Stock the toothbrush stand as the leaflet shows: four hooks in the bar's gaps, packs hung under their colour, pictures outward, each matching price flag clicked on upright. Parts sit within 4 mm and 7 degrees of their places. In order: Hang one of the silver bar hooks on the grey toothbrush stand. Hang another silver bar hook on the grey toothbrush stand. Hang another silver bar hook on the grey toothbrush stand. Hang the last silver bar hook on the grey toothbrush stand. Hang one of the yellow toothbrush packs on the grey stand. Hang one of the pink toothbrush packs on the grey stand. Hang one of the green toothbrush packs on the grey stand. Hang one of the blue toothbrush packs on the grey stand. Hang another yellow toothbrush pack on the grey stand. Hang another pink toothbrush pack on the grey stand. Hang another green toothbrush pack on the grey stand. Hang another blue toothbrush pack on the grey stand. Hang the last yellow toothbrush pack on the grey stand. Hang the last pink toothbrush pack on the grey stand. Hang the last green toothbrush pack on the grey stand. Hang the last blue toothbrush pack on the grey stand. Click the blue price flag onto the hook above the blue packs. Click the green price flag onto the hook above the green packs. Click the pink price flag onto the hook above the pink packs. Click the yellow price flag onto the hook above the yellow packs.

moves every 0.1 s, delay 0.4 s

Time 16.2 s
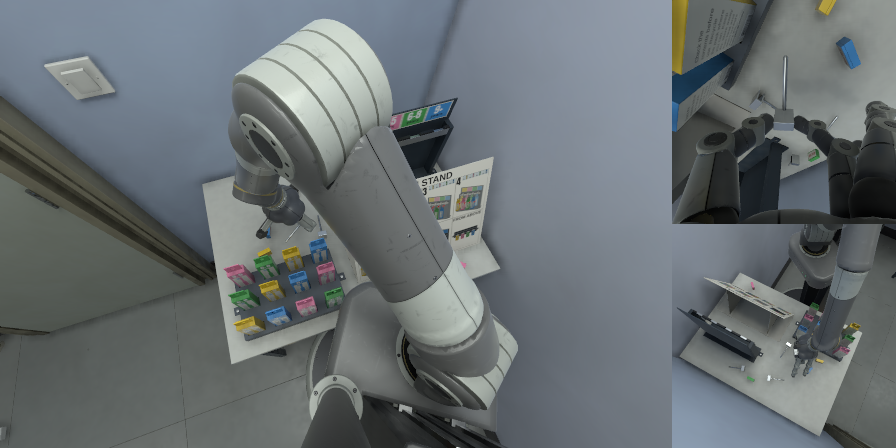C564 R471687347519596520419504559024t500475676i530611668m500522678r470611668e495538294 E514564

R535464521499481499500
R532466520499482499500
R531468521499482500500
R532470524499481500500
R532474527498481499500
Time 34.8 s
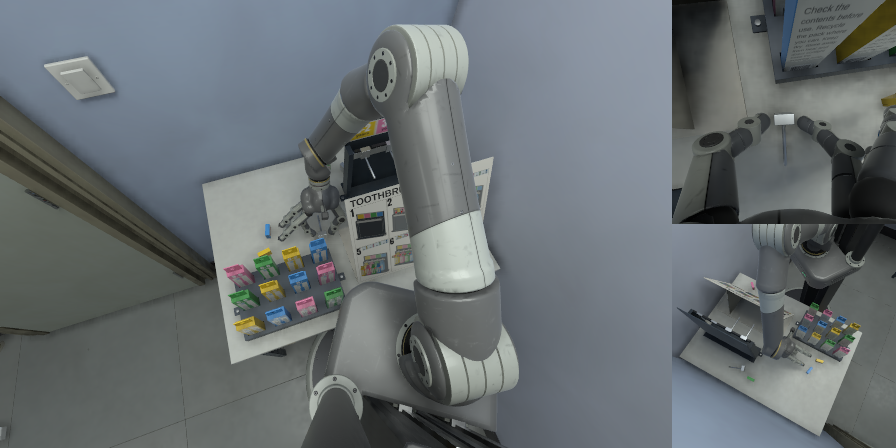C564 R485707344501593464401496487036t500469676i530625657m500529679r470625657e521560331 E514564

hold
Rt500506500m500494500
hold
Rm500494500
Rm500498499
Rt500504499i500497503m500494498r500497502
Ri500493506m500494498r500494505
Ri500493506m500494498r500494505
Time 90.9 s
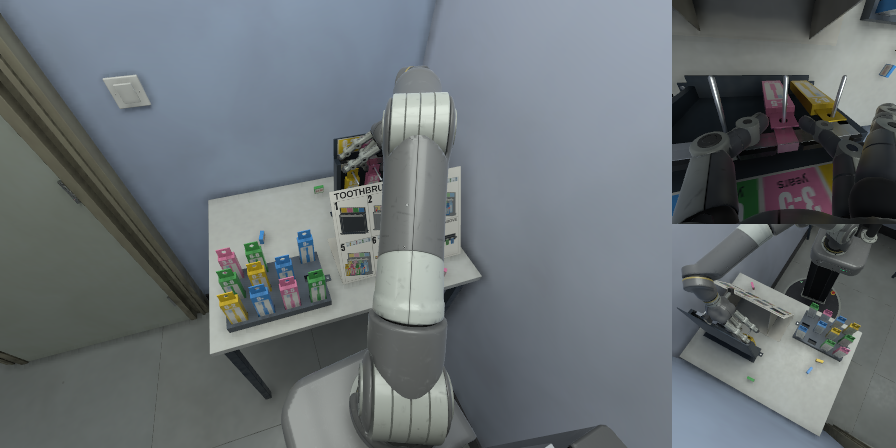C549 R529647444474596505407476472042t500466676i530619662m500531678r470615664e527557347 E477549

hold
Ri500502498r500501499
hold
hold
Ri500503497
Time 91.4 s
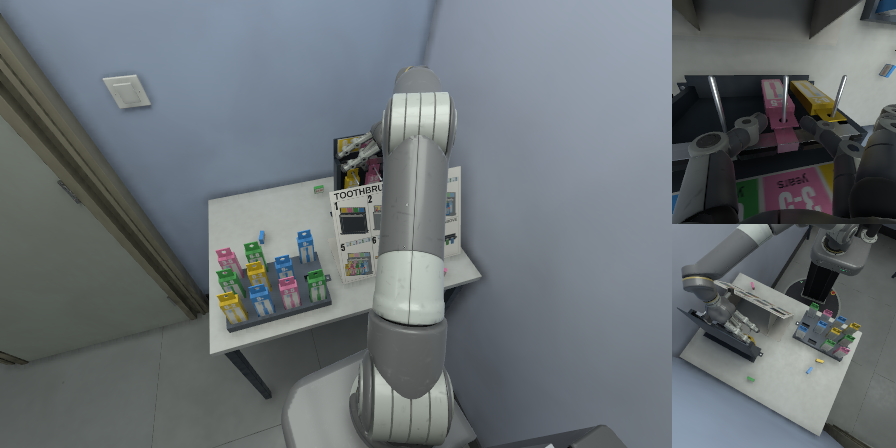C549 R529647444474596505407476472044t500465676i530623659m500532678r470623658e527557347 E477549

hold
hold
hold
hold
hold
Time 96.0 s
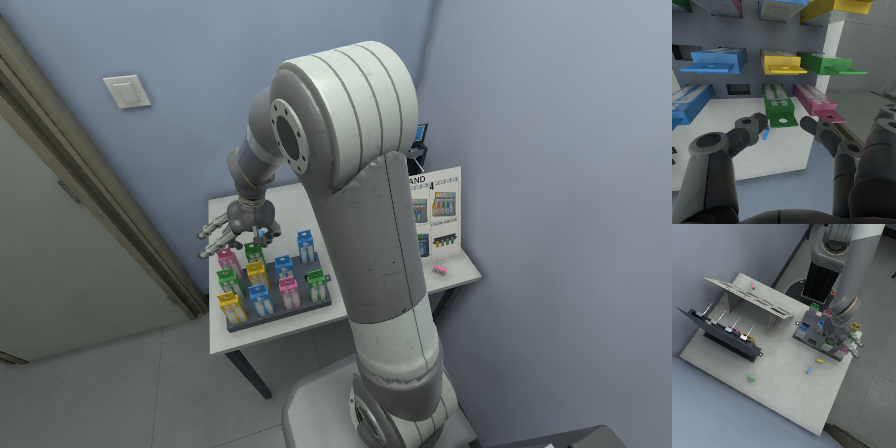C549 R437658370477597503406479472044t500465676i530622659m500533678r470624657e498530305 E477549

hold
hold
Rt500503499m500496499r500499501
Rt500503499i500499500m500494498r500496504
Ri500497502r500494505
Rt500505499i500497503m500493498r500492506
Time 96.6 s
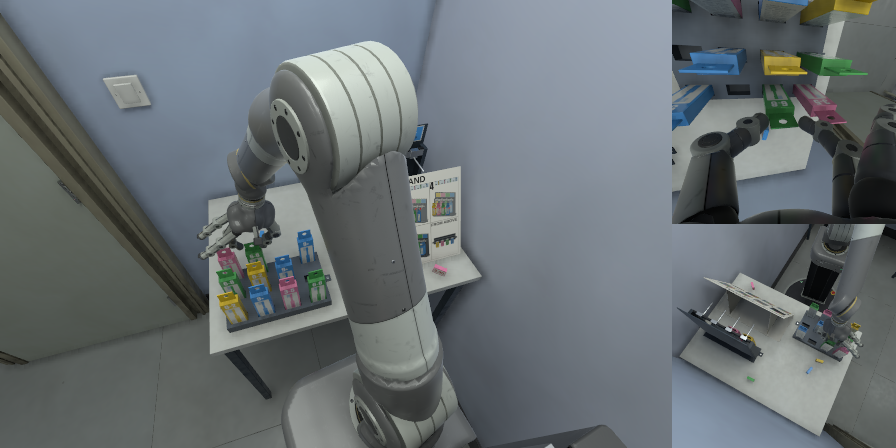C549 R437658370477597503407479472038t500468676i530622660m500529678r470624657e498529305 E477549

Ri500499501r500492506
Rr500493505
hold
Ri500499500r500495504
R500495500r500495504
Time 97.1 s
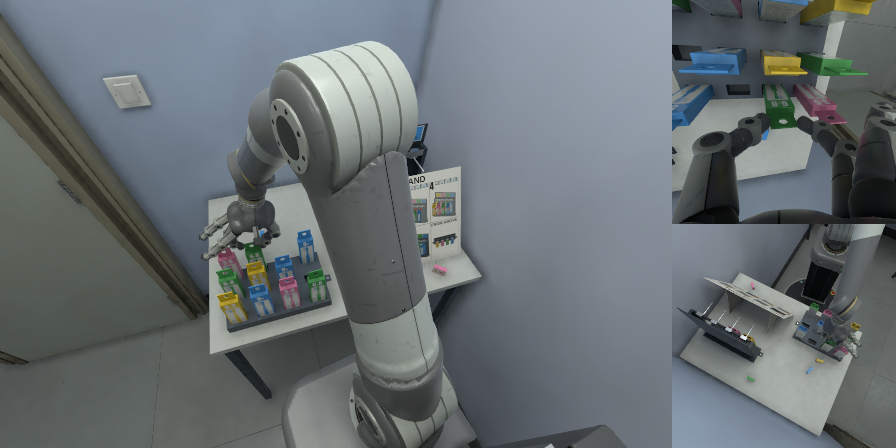C549 R437658370477597503406479472035t500469676i530615665m500528678r470619662e498529305 E477549

R500486500
R500477500i500495503
R500472500i500493504
R504470504
R510469510500499500500
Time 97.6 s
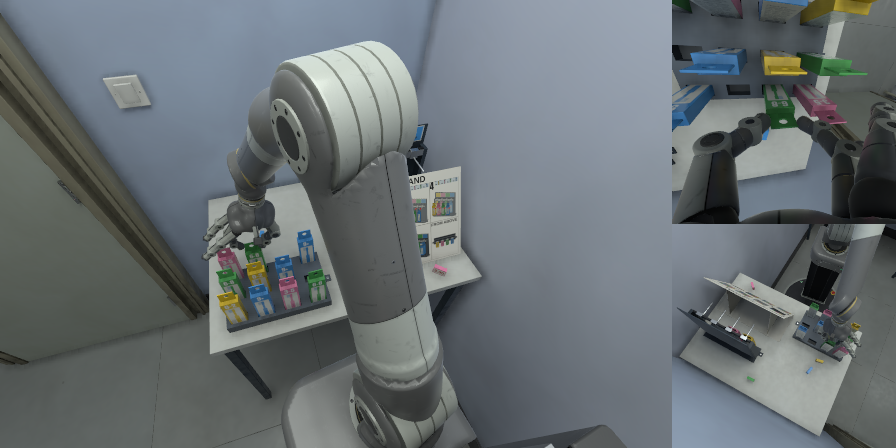C549 R437658370477597503406479472035t500470676i530614665m500528678r470611668e498529304 E477549

R519468519500496500500
R529467529499495500500
R538467536499494500500
R542469539500493501500
R544471538500493500500
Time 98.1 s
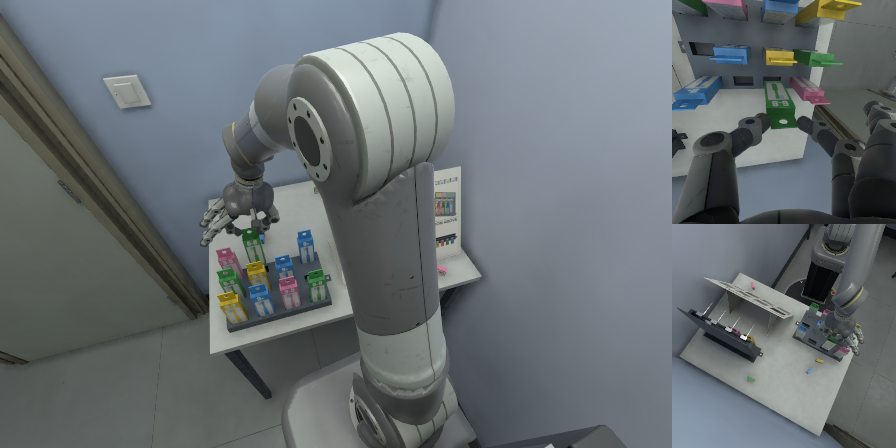C549 R439643372477597504407479471035t500470676i530608669m500528678r470608670e503526298 E477549

R546472537499494499500
R547473536499494499500e504507519
R548473536499494500500e504508522
R548473535499494500500
R549474534498495500500
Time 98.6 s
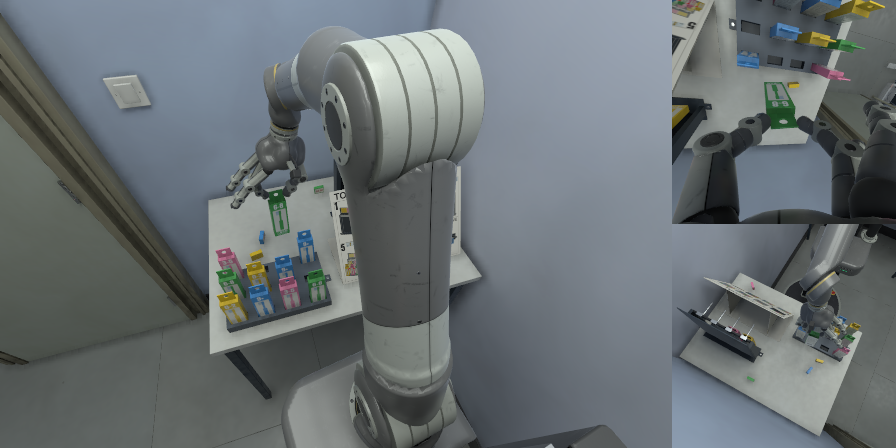C549 R459625391476597501411478459035t500470676i530608669m500528678r470608670e508526302 E477549

R550475532498497500500
R553477528500499500500
R557480523501502500500
R560484519501505499500
R561491518501507499500
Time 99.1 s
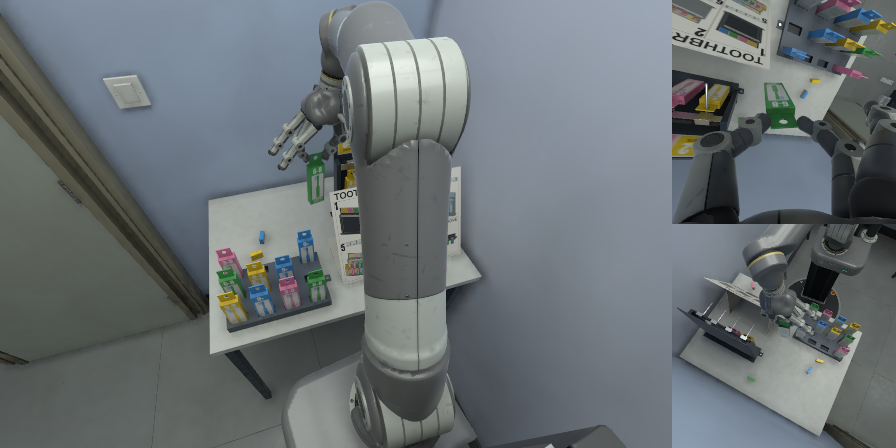C549 R486609410476597496417477450035t500470676i530608669m500528678r470608670e512531315 E477549

R561497516500509498500
R557504513498509497500
R548512509497509495500
R535524506496510495500
R524537502494510497500
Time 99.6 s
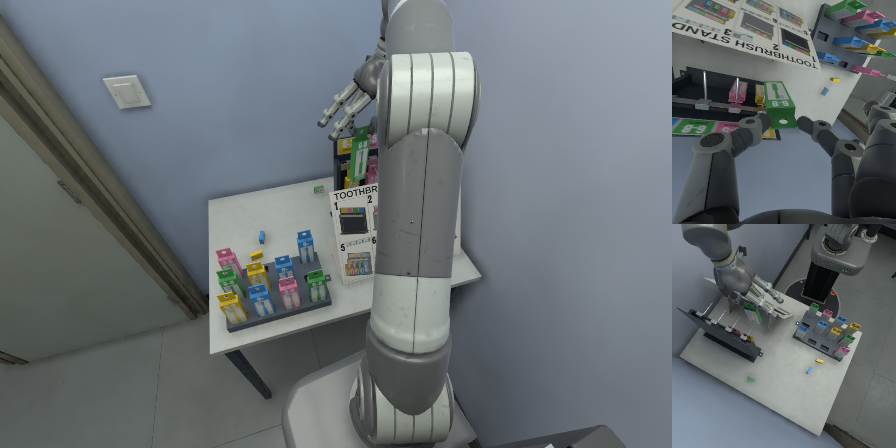C549 R518599423476597498414477454035t500470676i530608669m500528678r470608670e522538326 E477549

R518550499495510499500e501510510
R515559496498510502500e500504503
R514559496501509503500
R516556501502505502500
R515547507505500501500
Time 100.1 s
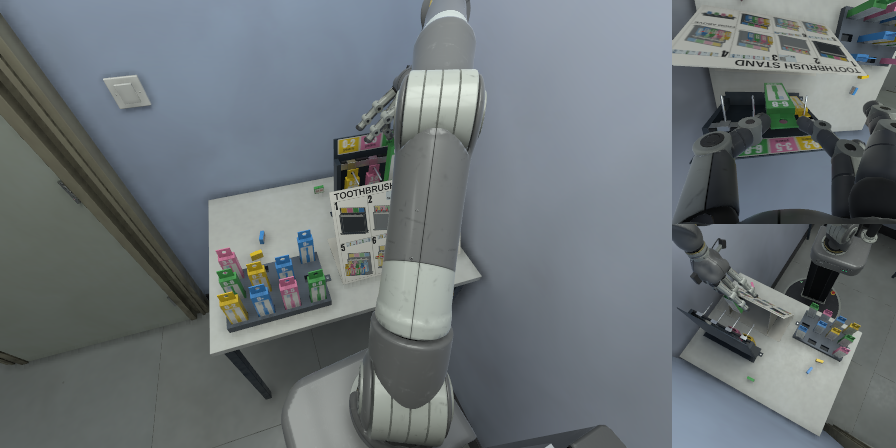C549 R542609427481598495406480472035t500470676i530608669m500528678r470608670e529546336 E477549

R512536509508494501500
R509520507509493501500
R505509504506495500500
R501503502503497500500
R499501501
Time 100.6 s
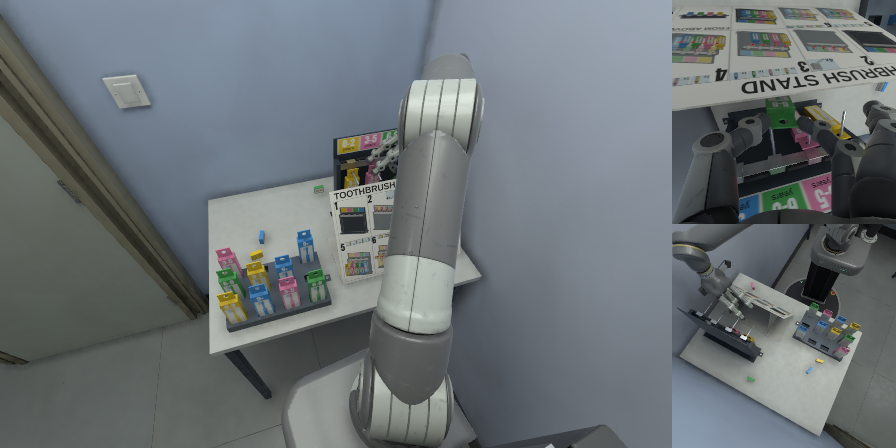C549 R550640427477597497404477483035t500470676i530608669m500528678r470608670e532550339 E477549

R500500500501500500500
hold
hold
hold
R498500506500499500500t500504499i500501500m500495499r500500499
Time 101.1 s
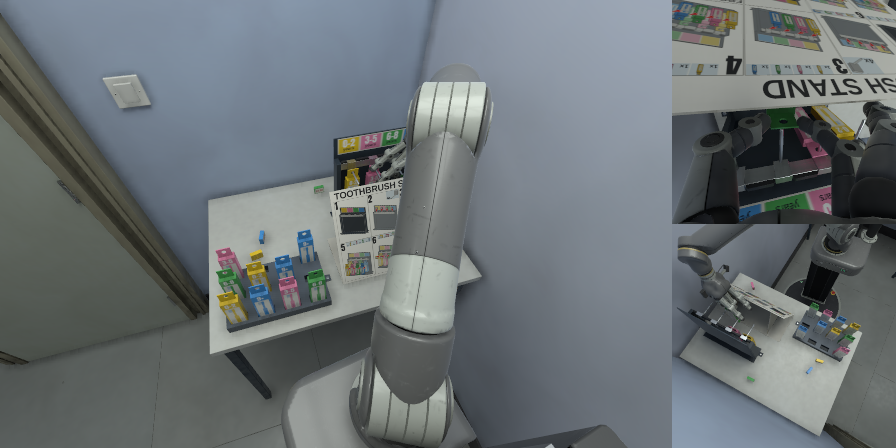C549 R553646430476597503406477473035t500470676i530608669m500528678r470608670e535550340 E477549

R496500513i500502499m500496499r500502499
R495500517500499500500t500503499i500503499r500503498
R496500517i500503498r500504497
R496500516i500503498r500503498
R495500516i500503498r500504497
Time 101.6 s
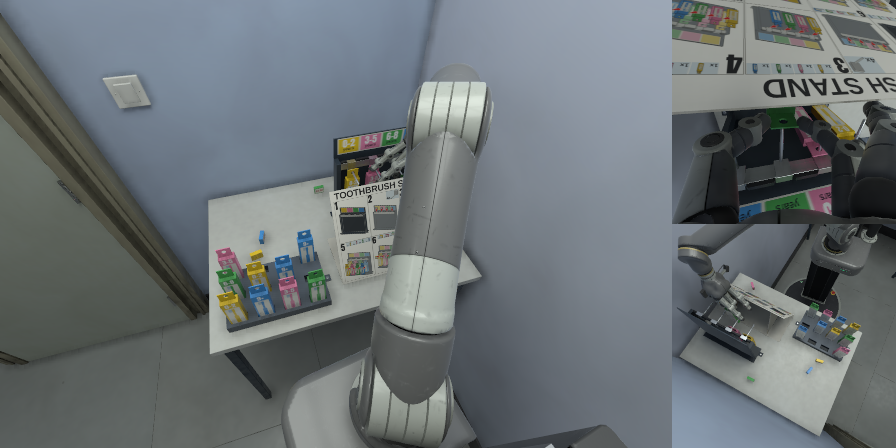C549 R552646431476597504406478473035t500470676i530608669m500528678r470608670e535551340 E477549

R495500516501500501500i500503498m500496499
R495500516i500503498r500502498
R496499517500500501500r500502499
R495500516
R496502512i500501499r500501499
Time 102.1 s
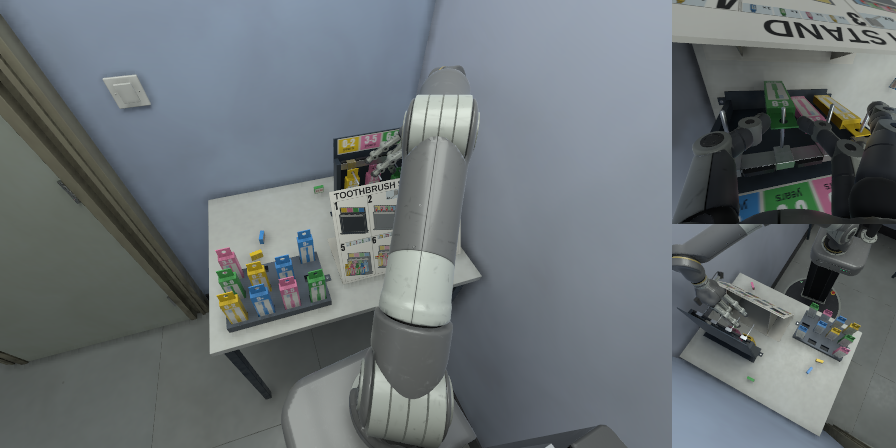C549 R550646440476597503407478472035t500470676i530612666m500528678r470613666e535558346 E477549

R497503507
R499502503
R500501501
hold
hold
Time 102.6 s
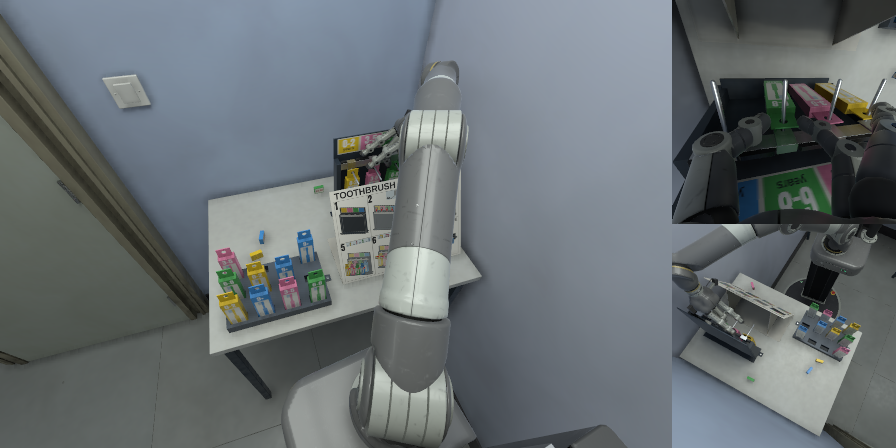C549 R547647448474597503407476472035t500470676i530615665m500528678r470616665e536567352 E477549

Rt500502500m500497500
Rt500501500m500499500
Rt500499500m500501500
Rt500498500m500502500
Rt500496500m500503500
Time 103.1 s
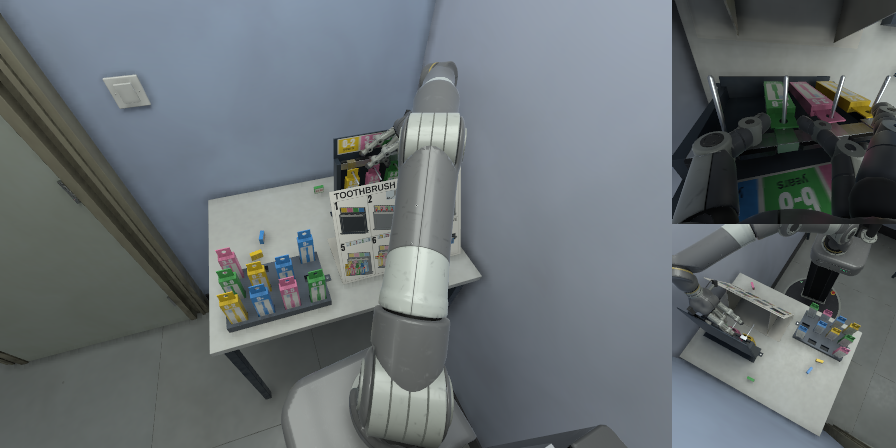C549 R547647449474597503407476472035t500470676i530615664m500528678r470616664e536568353 E477549

Rm500503500
Ri500503498r500502498
Ri500506496r500506496
Ri500507495r500507495
Ri500505496r500506495
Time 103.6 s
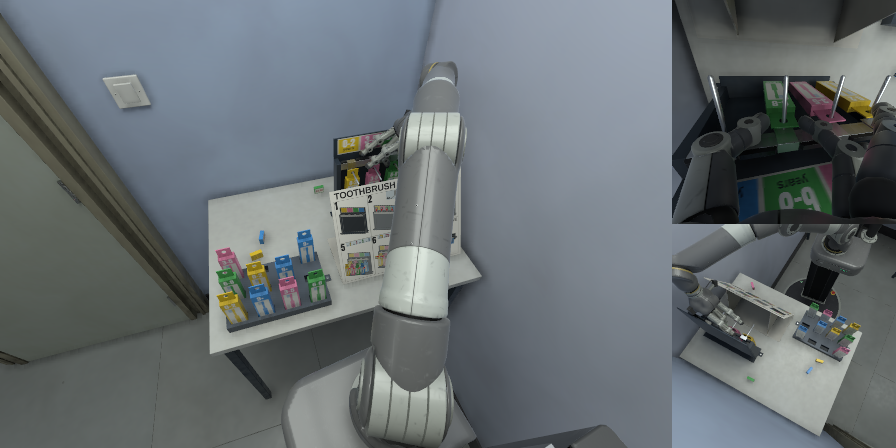C549 R547647449474597503407476472039t500468676i530615664m500530679r470616664e536568353 E477549

Ri500503497r500503497
hold
Ri500503497
hold
hold
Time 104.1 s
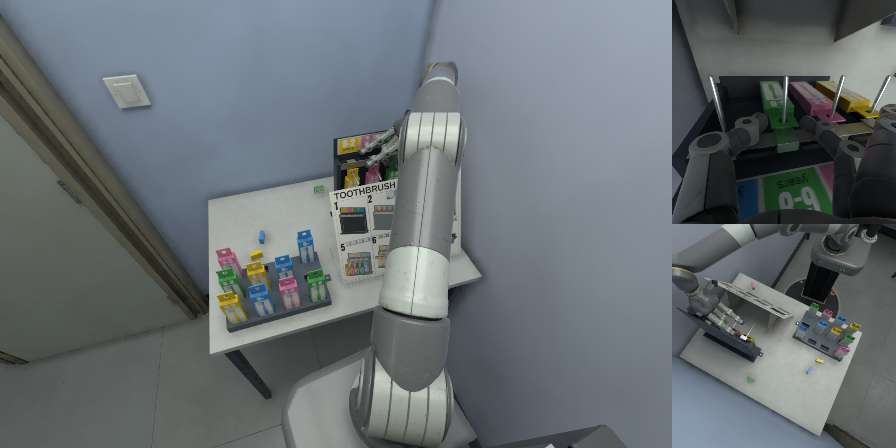C549 R547647449474597503407476472044t500465676i530623659m500533679r470622659e536568353 E477549

hold
Ri500504496
R500495499t500499499
R501487497
R501480493
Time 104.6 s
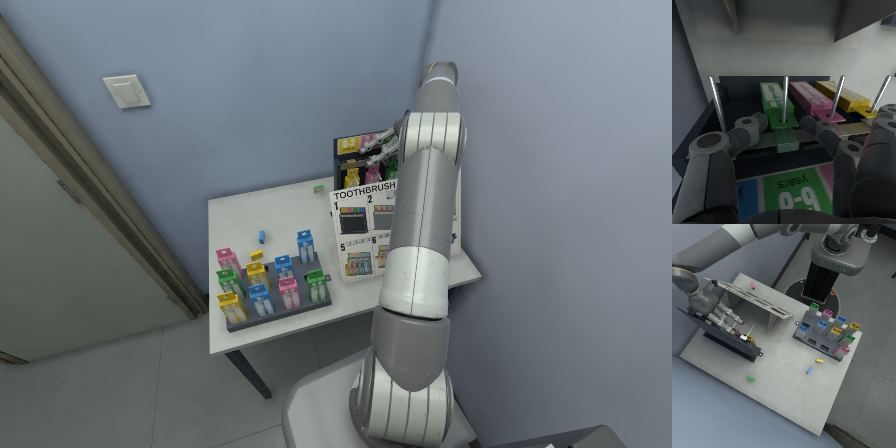C549 R547647449474597503407476472044t500465676i530622659m500533679r470624657e536568353 E477549

R499476490i500503497
R491475484501501500500
R479477474501501499500e479460472
R469478464501502498500i500505496
R462480459502502498500
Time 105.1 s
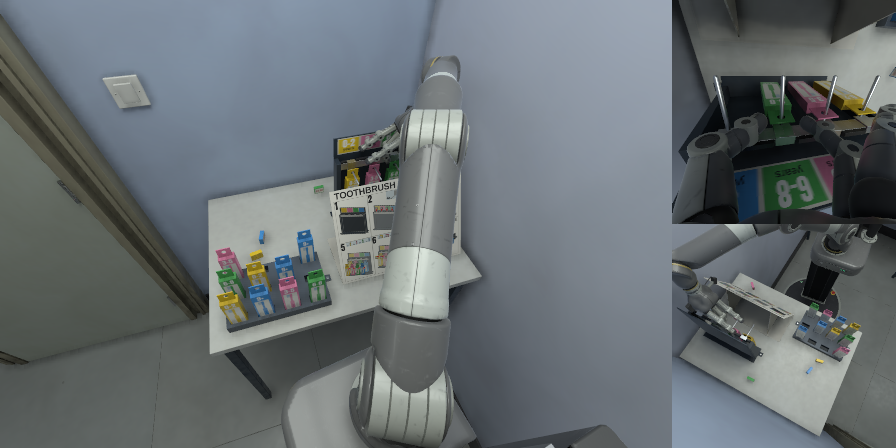C549 R548642448474597504407476472045t500465676i530622659m500533679r470624657e536565351 E477549

R459483456502502498500i500503497
R457485454501502498500
R455487453501502498500
R455489453501502498500
R455492453501502498500
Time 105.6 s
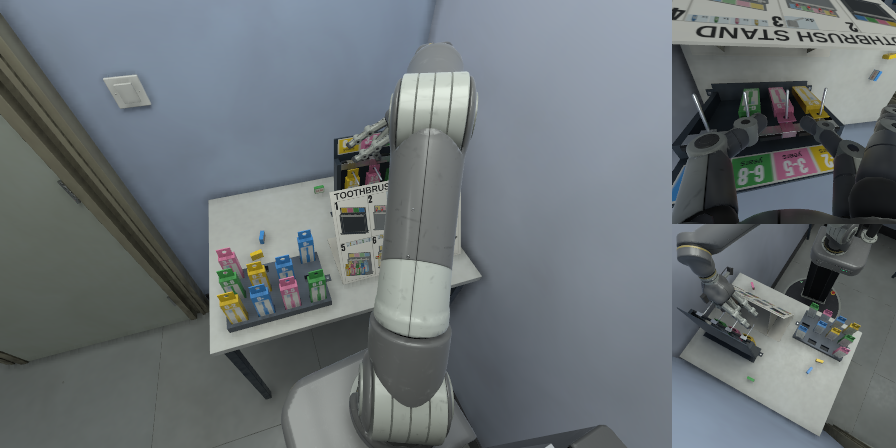C549 R535630432476597508406479474045t500465676i530624657m500533679r470624657e526544334 E477549

R454498454501501498500
R453506456501501498500
R452515459500500499500
R452522465501498499500
R453530471501497499500
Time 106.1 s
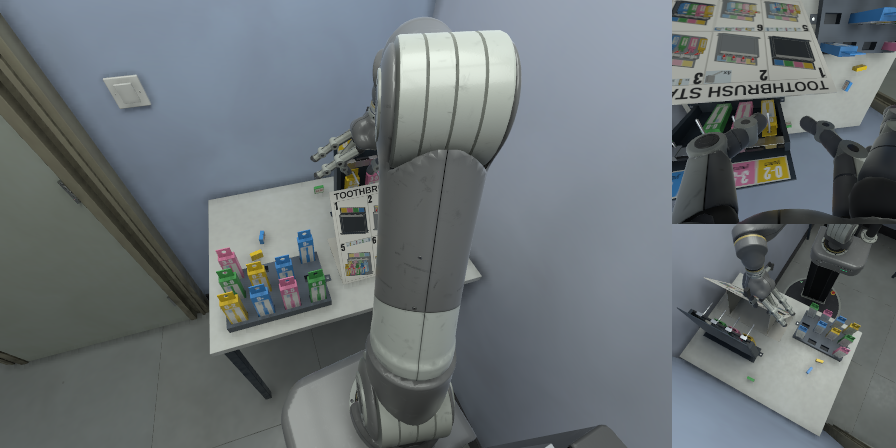C549 R510624407481597513404484477045t500465676i530625657m500533679r470624657e517526304 E477549

R457533477501497499500
R467531485501497500500
R479525492501497500500
R490516496
R496508498
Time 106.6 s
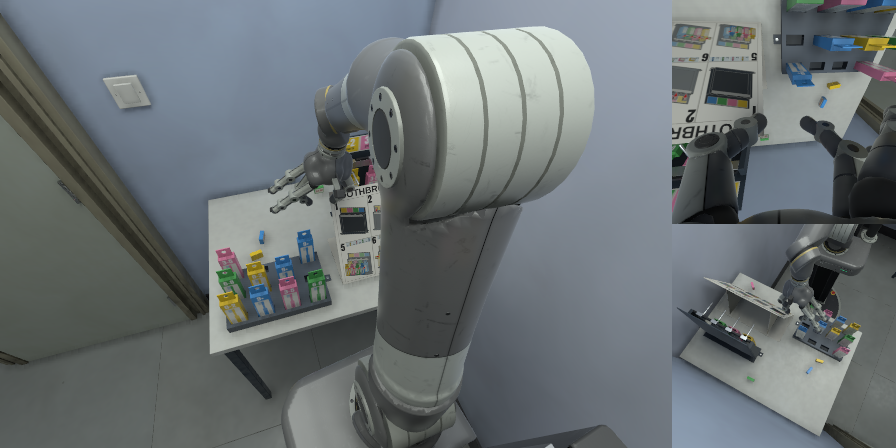C549 R484634386484597516404488476045t500465676i530625657m500533679r470624657e515522289 E477549

R499503500
hold
hold
hold
hold
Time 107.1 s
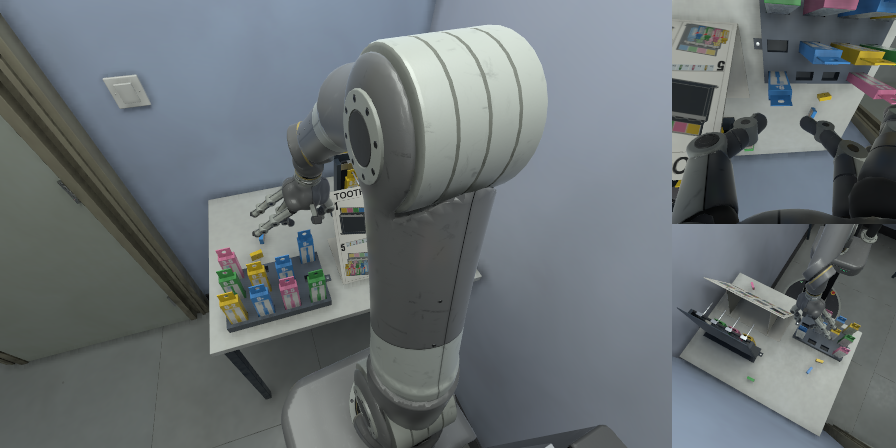C549 R473645381484597516405489472045t500465676i530625657m500533679r470624657e512523292 E477549

R500509500
R501518500
R501521500501499500500
R500518500
R500516499
R500514499
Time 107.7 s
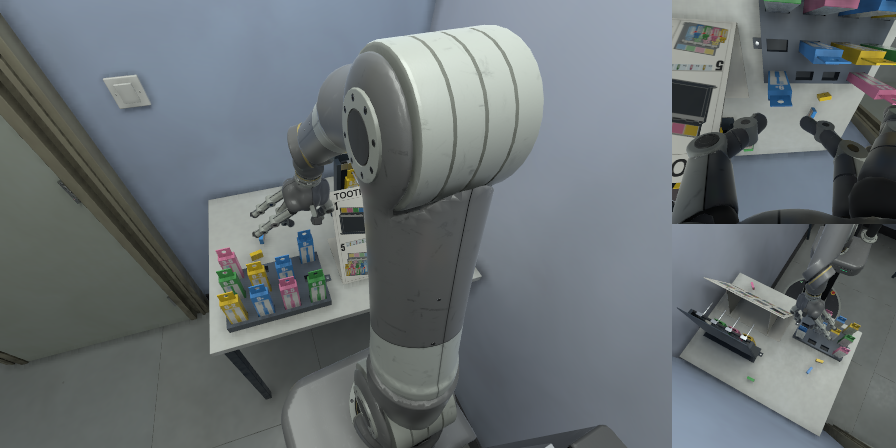C549 R473647381484597516405489472045t500465676i530625657m500533679r470624657e512523293 E477549

R500508500
R500502500
R500500500
hold
hold
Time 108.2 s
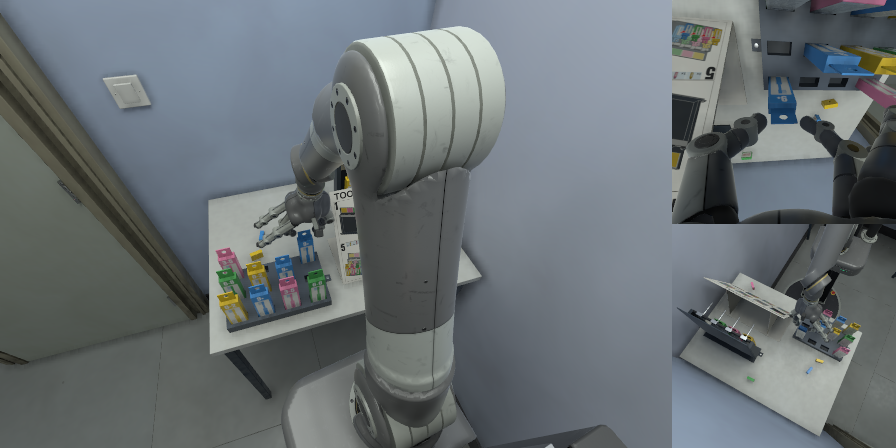C549 R474657381484597517405489471045t500465676i530625657m500533679r470624657e510525298 E477549

Rt500504500m500494499
hold
Rt500504500
Rt500504500m500497500
Rt500504500
Rt500501500i500499501m500497499r500499501
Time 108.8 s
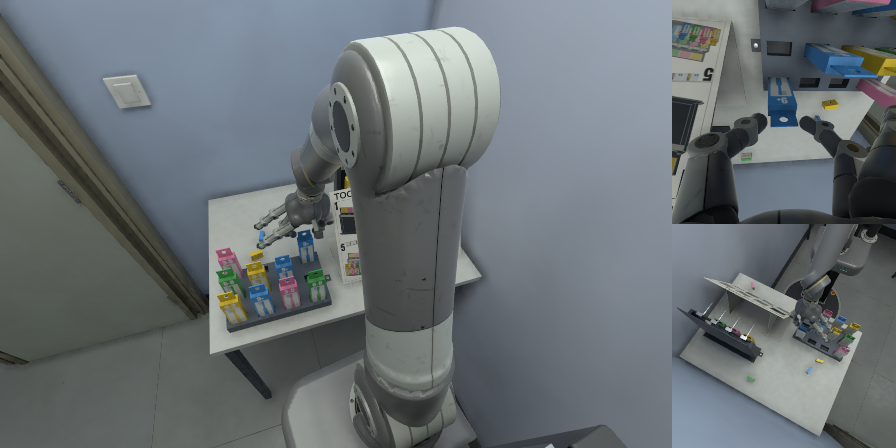C549 R474658381484597517405489471041t500466676i530625657m500530678r470624657e509525299 E477549

Rt500502499i500493506m500494498r500495504
Rt500502499m500493498r500493506
Rt500503499i500493506r500493506
Ri500492506m500495499r500493505
Ri500493505r500492506
Ri500494504r500492505
Ri500495503r500494504
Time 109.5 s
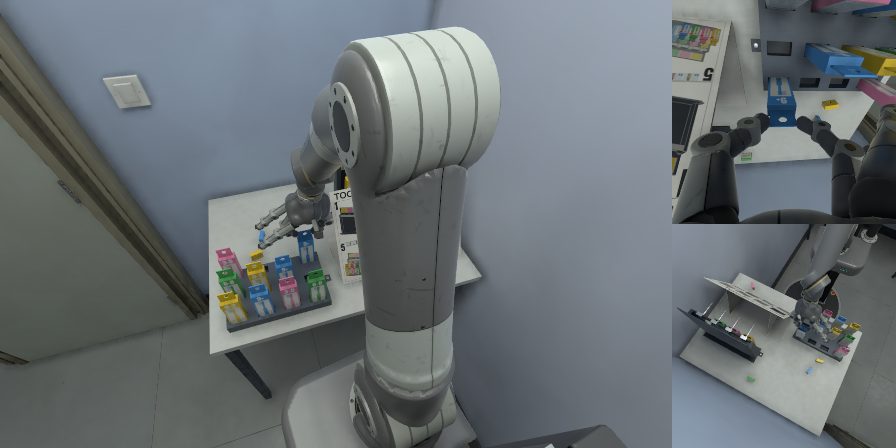C549 R474658381484597517405489471035t500469676i530620661m500527677r470620660e510525299 E477549

R500495500
R500487500
R500479500i500498501
R500474499
R500470504
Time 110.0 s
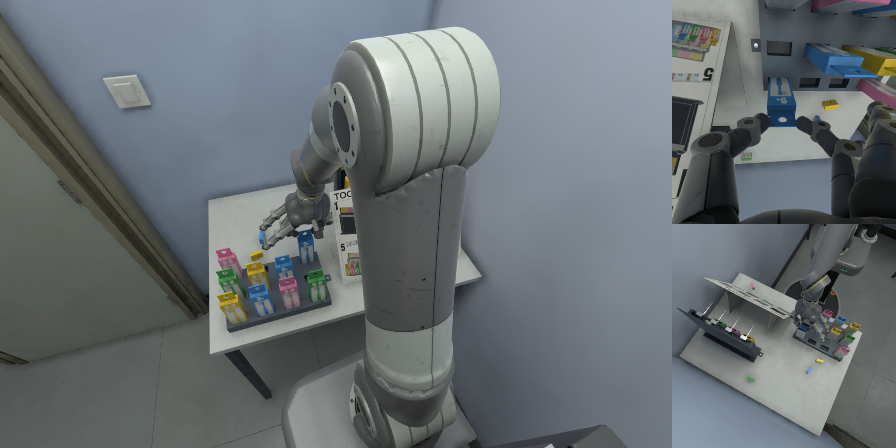C549 R474658381484597517405489471035t500469676i530611667m500526678r470610668e509525299 E477549

R501468511499499500500
R503467522499498500500
R506467535500497499500
R513472541500497500500
R522480540
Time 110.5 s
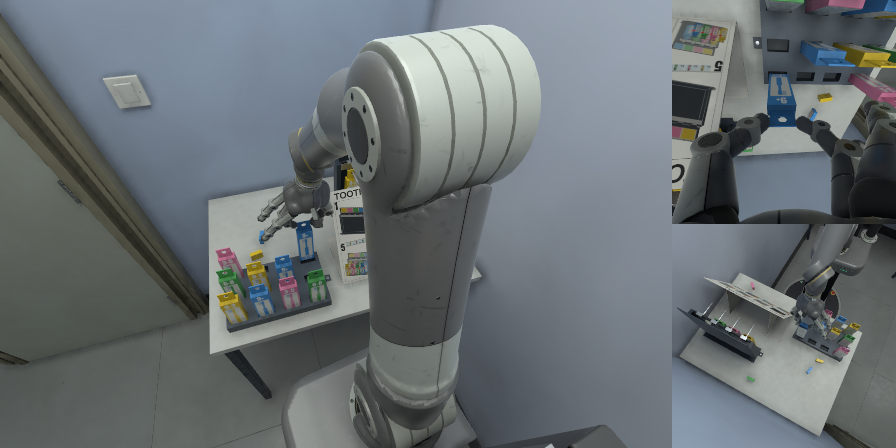C549 R474646382483597518405489471035t500469676i530608669m500526678r470608669e512523292 E477549

R534489535501500501500
R546495529502503502500
R555498523503505502500
R560500518503505502500
R560502515502503501500
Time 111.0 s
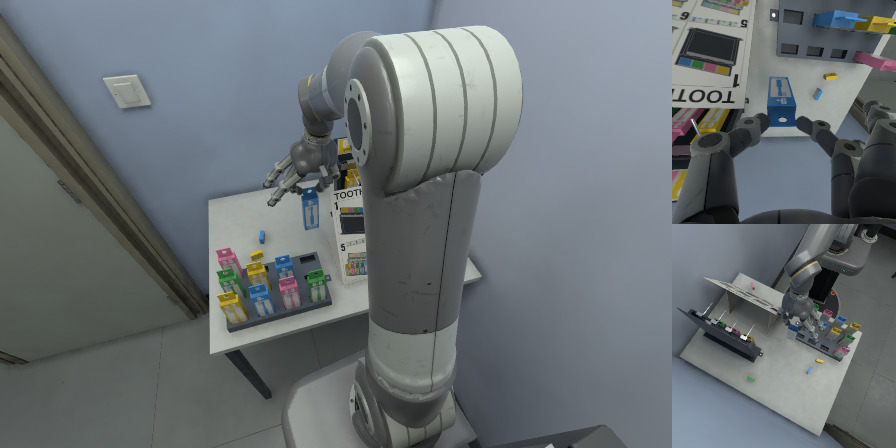C549 R480630399483597516406489467035t500469676i530608669m500526678r470608669e512525299 E477549

R561503515499501499500e508507518
R560503517496500498500
R560503519494499499500
R561503520495499500500
R560503520496500500500
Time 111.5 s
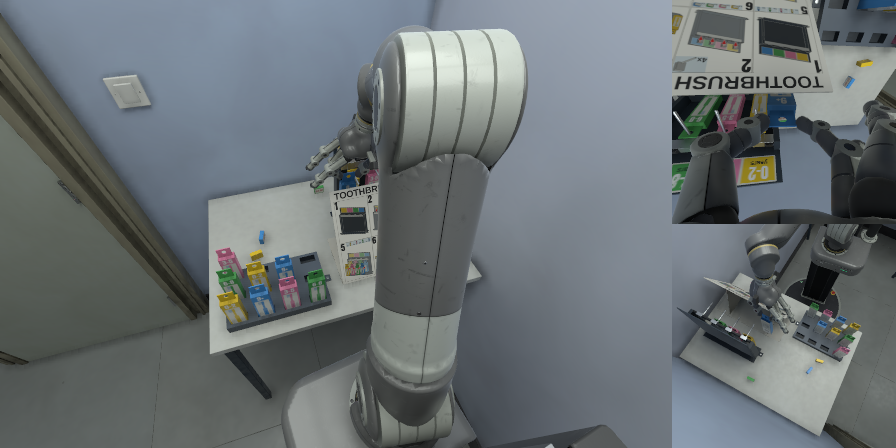C549 R509629412481596521405487472035t500469676i530608669m500526678r470608669e518527305 E477549

R557504519497502501500
R554509520496505503500
R548517521498507503500
R538526523504507503500
R528527520507502500500
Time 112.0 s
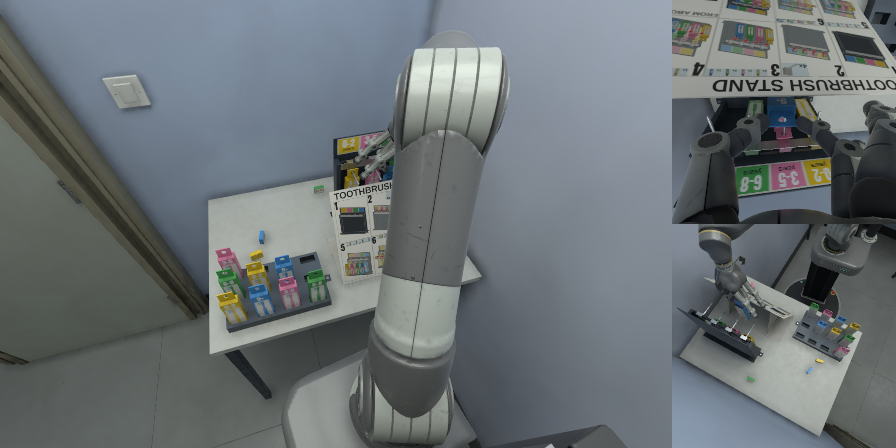C549 R543630422481598512405485472034t500469676i530608669m500526678r470608669e526536323 E477549

R521522514507496497500
R513515509505494496500
R506508505503495497500
R502502502
R500500501501499499500
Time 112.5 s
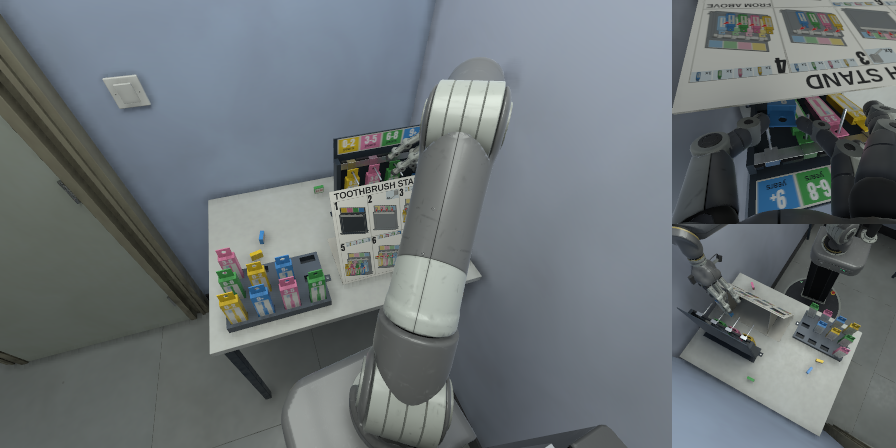C549 R567641433478597514404481480035t500469676i530608669m500526678r470608669e540550338 E477549

R500500500
hold
hold
hold
R497501507500499500500m500496500
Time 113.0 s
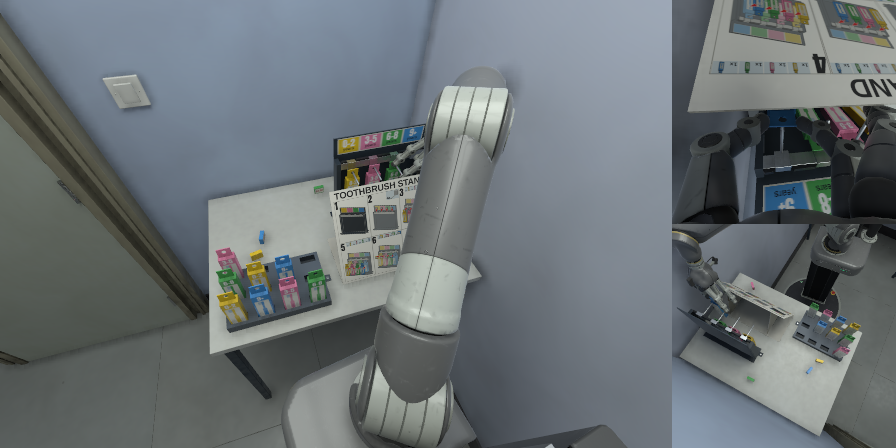C549 R571645436481597517405486472035t500469676i530608669m500526678r470608669e542552339 E477549

R494503514499497501500i500502499m500497500r500502499
R493503518t500502500i500503498r500503498
R494501519i500504498m500497499r500504498
R494499518501500501500i500504498r500504498
R494500518i500503498r500503498
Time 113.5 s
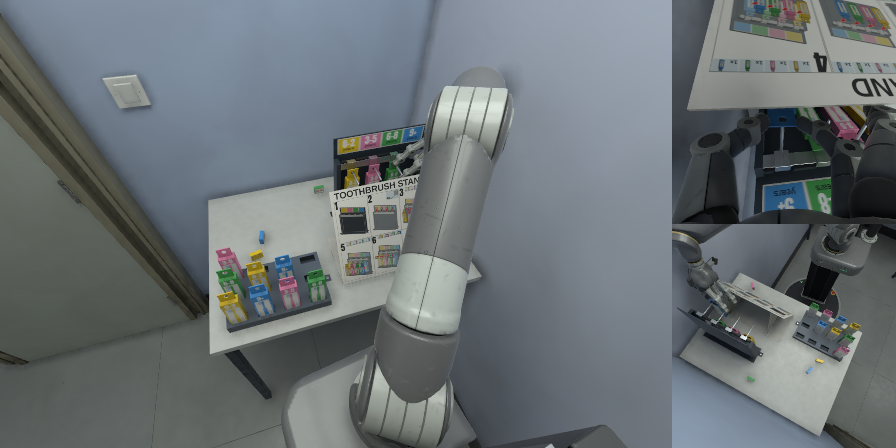C549 R570645437481597517405486471035t500469676i530608669m500526678r470608669e542553340 E477549

R495500519500500501500i500502498m500498499r500502498
R494500519i500502498r500502498
R495502515
R497503510i500502499
R499502505
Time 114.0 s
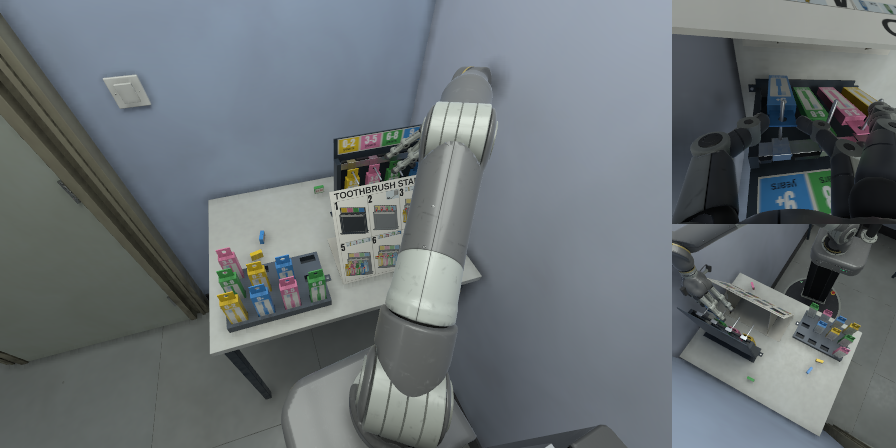C549 R567646447479596516406484469035t500468676i530613666m500527678r470613666e543562347 E477549

hold
hold
hold
R500500500500500500500t500501500m500499500r500500501
Rt500499500m500499500r500500501
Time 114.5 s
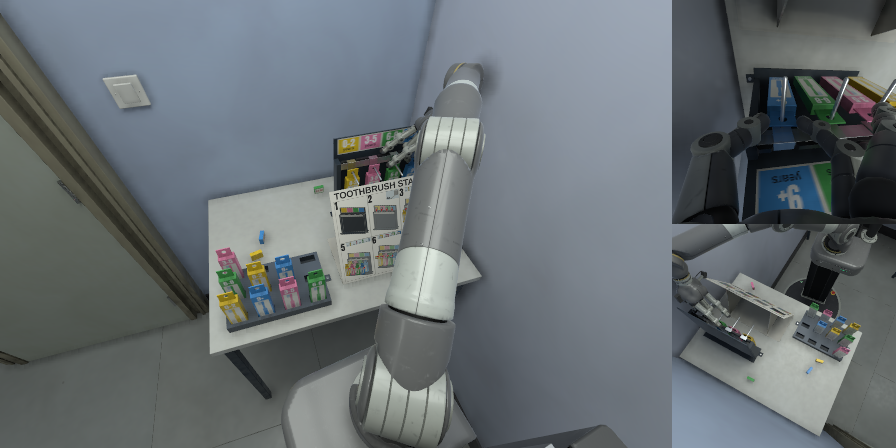C549 R565646454478596515406483469035t500469676i530616664m500527678r470616663e544570352 E477549

Rt500498500m500502500r500499500
Rt500497500m500503500r500497501
Rt500497500m500504500r500499500
hold
Rt500499500r500503497
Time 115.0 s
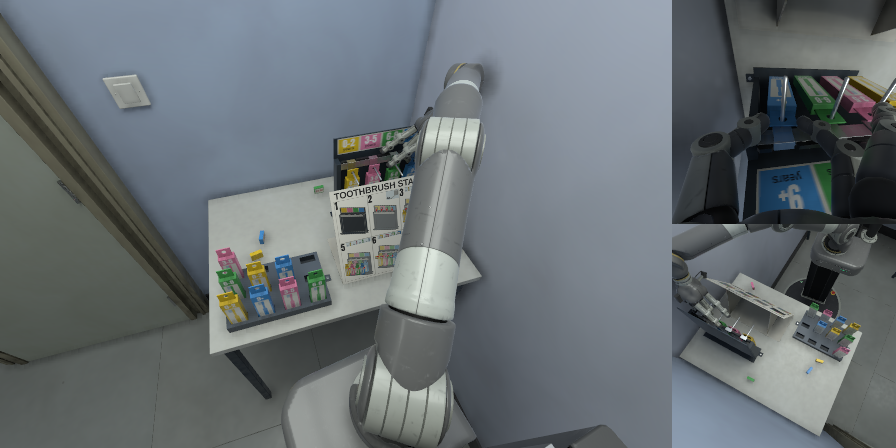C549 R565646454477596515406483469036t500468676i530616664m500527678r470617663e544570352 E477549

hold
Rr500503496
Rr500503496
Rr500504495
hold
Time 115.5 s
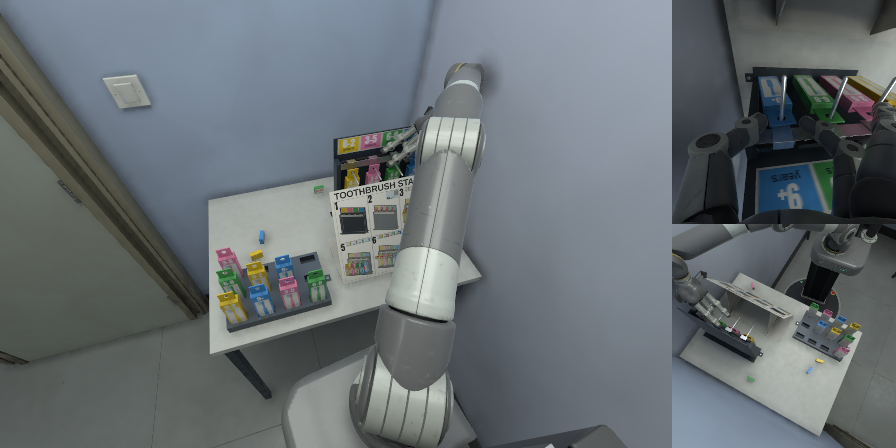C549 R565646454477596515406482469043t500465676i530616664m500531678r470614666e544570352 E477549

Rr500503495
hold
Ri500502499m500501500r500501500
Ri500505496r500503499
Ri500506495r500501501
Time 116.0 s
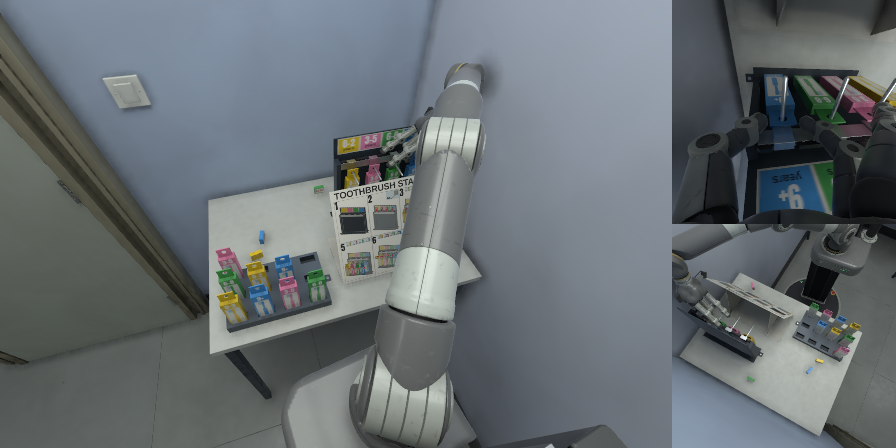C549 R565647454477596515406483469043t500465676i530616664m500531678r470617663e544570352 E477549

Ri500505495r500502499
Ri500505496r500504497
hold
Ri500505496
Ri500505496
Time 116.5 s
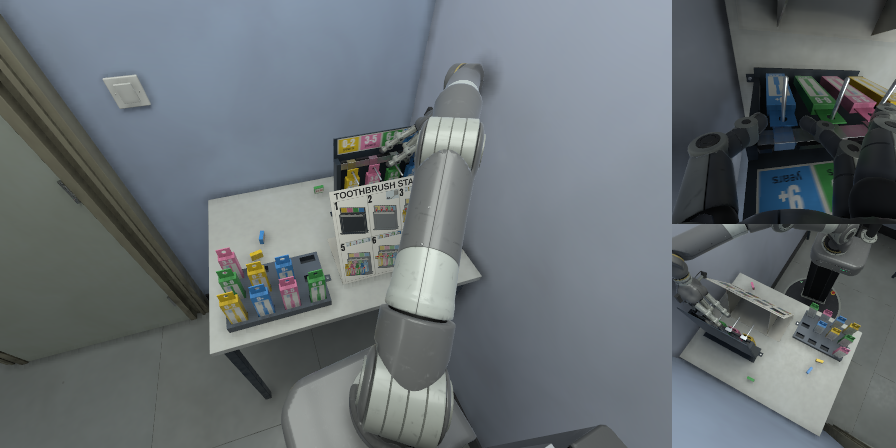C549 R565647454478596515406483469044t500465676i530618663m500532678r470620660e544570352 E477549

hold
hold
hold
R500492498500500498500i500502498m500501500
R500483495501500496500
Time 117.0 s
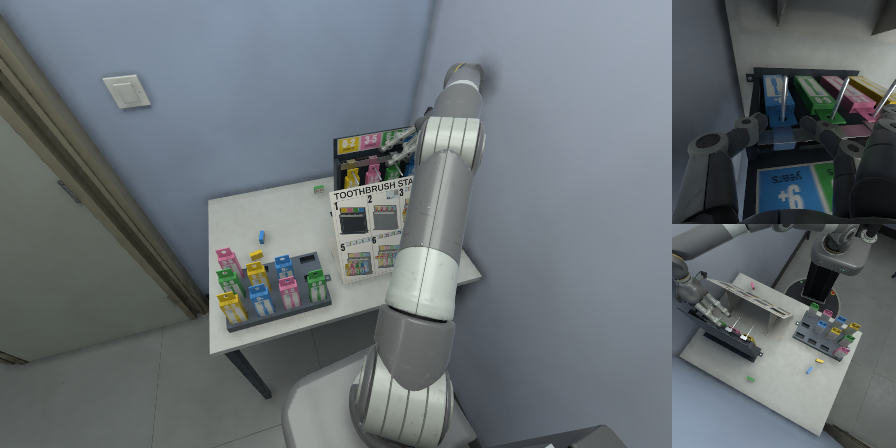C549 R565647454478596515406483469044t500465676i530623659m500532678r470624657e544570352 E477549

R498476492502500496500e487478490
R495476489501500497500
R485479482500501498500
R473481473499501498500
R461482465
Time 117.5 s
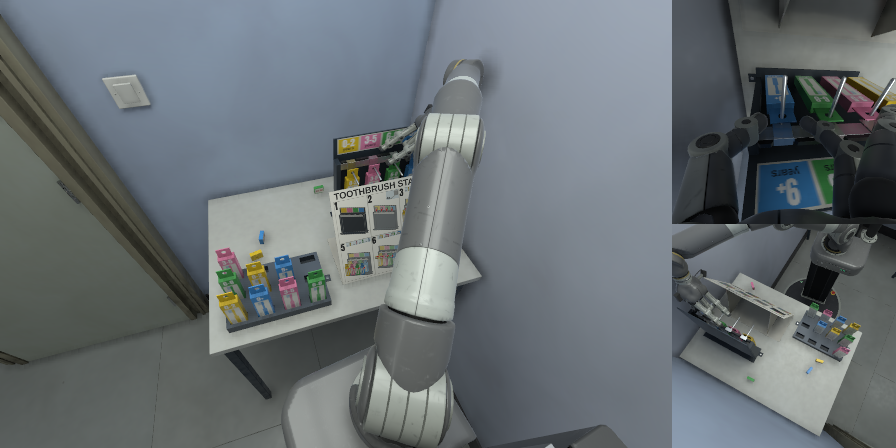C549 R565643453480597516406486469045t500465676i530623659m500533678r470624657e542566350 E477549

R454486461498500499500
R451489460
R450490460498500499500
R449490460498501498500
R450491460
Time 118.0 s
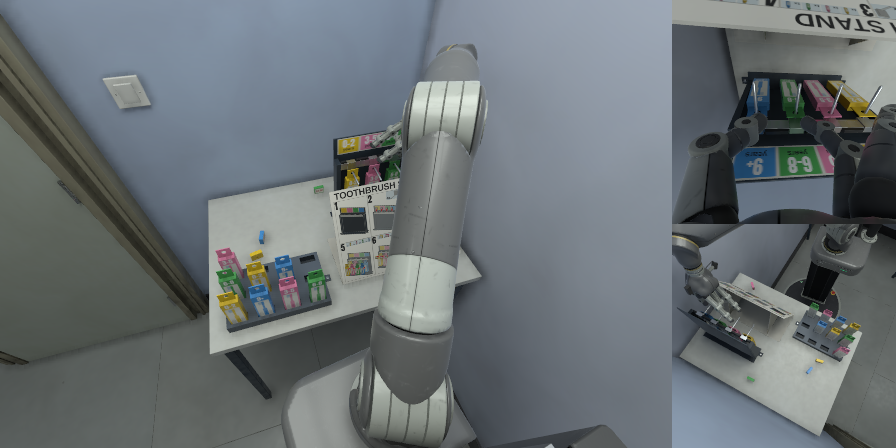C549 R554632441485597518405490470045t500465676i530623659m500533678r470624657e532548338 E477549

R450492460497500499500
R450493460497500499500
R450495461498500499500
R450498461498500499500
R450503460
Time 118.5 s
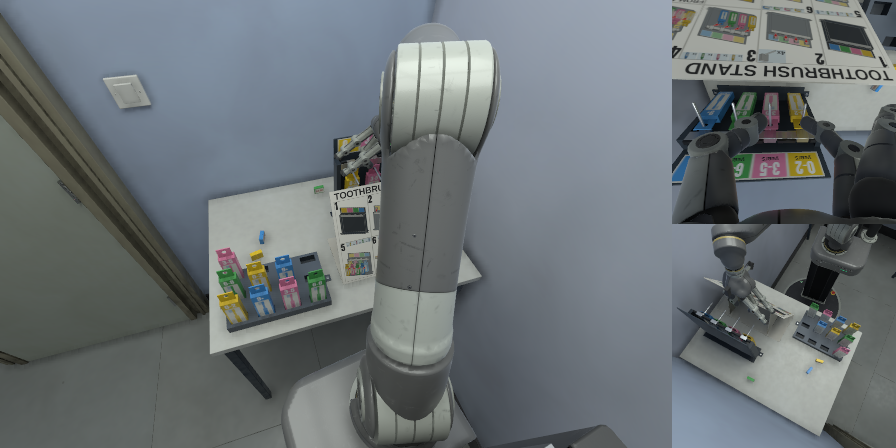C549 R527626419487598516405492471045t500465676i530623659m500533678r470624657e520531314 E477549

R450507461498500499500
R450510462498500499500
R450512463
R450513463498500500500
R449513462498500499500
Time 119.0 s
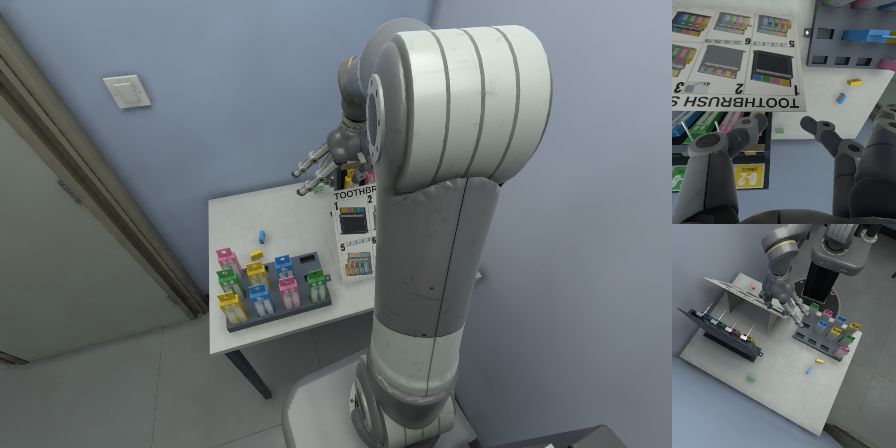C549 R499625397489598514404494472045t500465676i530623659m500533678r470624657e516524294 E477549

R450515463
R450515464499499500500
R452516464498499500500
R455517466498499499500
R463519472
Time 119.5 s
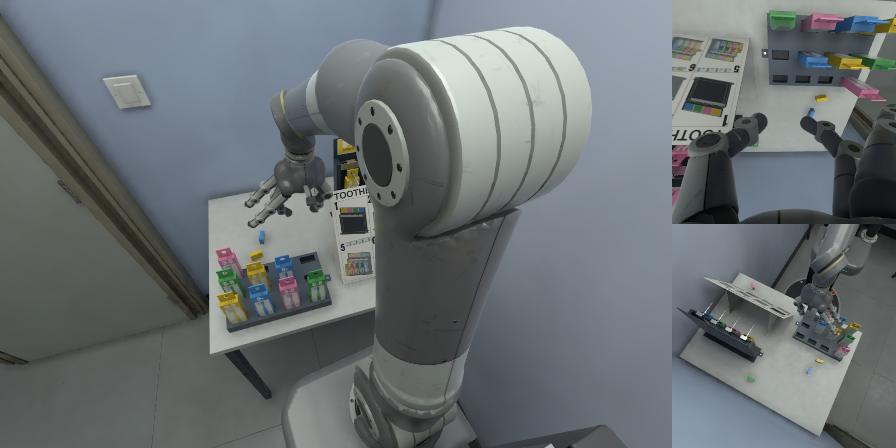C549 R471632375492599511404495473045t500465676i530623659m500533678r470624657e514522286 E477549

R473518480
R485514489
R494508496
R499504499
hold
